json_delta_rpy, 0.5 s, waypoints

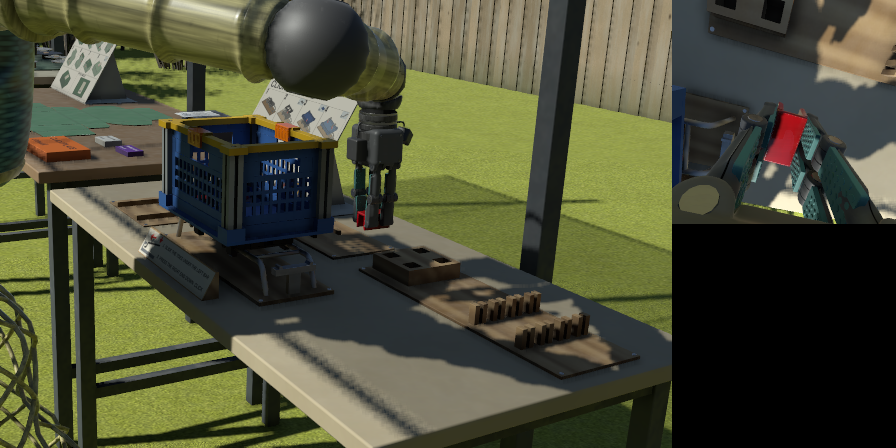R 691 -283 161, 1 -1 -100, 2 -100 1, 25. Base. Camera -112 -1554 562, 48 83 -27, 87 -49 5

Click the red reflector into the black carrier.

{"arm": {"position": {"x": -102.9, "y": 66.0, "z": 45.2}, "rotation": {"roll": 0.4, "pitch": 0.6, "yaw": 1.2}, "grip": 0.00}}
